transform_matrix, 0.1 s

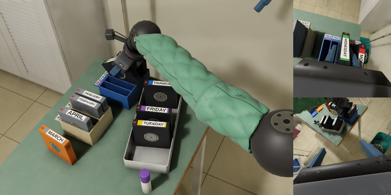R 807 -100 271, 41 64 -65, 75 -65 -16, 110. L 1125 176 101, 57 -1 -82, -2 -100 0, 36. Camera 605 829 887, 36 -56 -75, -88 -47 -7
right matrix: 0.522 0.747 0.413 0.807 0.420 -0.646 0.637 -0.100 0.743 -0.159 -0.650 0.271; gripper: 0.110
left matrix: 0.820 -0.018 0.571 1.125 -0.016 -1.000 -0.008 0.176 0.571 -0.003 -0.821 0.101; gripper: 0.036

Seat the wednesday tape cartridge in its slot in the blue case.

right matrix: 0.521 0.746 0.414 0.807 0.420 -0.646 0.637 -0.100 0.743 -0.159 -0.650 0.271
left matrix: 0.864 -0.018 0.503 1.127 -0.017 -1.000 -0.007 0.176 0.503 -0.003 -0.864 0.106
